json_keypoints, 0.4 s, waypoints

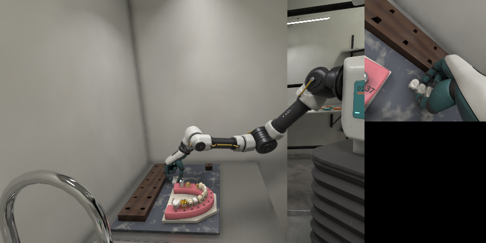R 508 -524 36, 0 0 -100, 89 -46 0, 15, tips 15 26 124, 16 69 125, 6 43 73, -10 40 65, -22 39 59. Base. Camera 756 385 486, -32 -93 -19, -94 34 -9
{"arm": {"points": [507.8, -524.1, 156.1, 492.3, -515.8, 36.1, 523.5, -532.0, 36.1], "thumb": [15.3, 26.0, 123.5], "index": [15.8, 69.0, 124.6], "middle": [6.2, 43.2, 72.7], "ring": [-9.8, 40.4, 65.2], "little": [-21.5, 39.2, 59.1]}, "base": [0.0, 0.0, 0.000]}

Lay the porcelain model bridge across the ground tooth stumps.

{"arm": {"points": [508.0, -523.9, 152.1, 490.6, -514.5, 32.1, 525.8, -532.8, 32.1], "thumb": [15.5, 21.9, 124.4], "index": [14.8, 71.0, 125.7], "middle": [6.2, 43.2, 74.7], "ring": [-9.8, 40.4, 66.2], "little": [-21.5, 39.2, 60.1]}, "base": [-0.1, 0.0, -0.001]}
